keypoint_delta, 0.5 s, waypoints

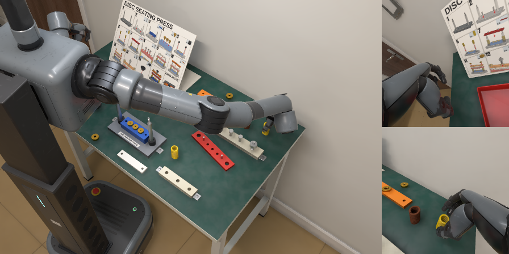R 307 1159 921, -29 94 19, 52 -1 85, 41, tips 16 18 124, 26 76 125, 6 75 125, -13 40 66. L -480 1078 1306, 0 100 0, -18 0 -98, 19, tips 17 -22 108, 26 -70 109, 6 -44 75, -13 -40 67. Base. Camera 1222, 0 79 62, 100 0 0

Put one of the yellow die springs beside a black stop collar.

R501521500500499501500499500t500500500i500500500m500500500r500500500 L500500500500501500500501500t500500500i500500500m500500500r500500499 B500500500
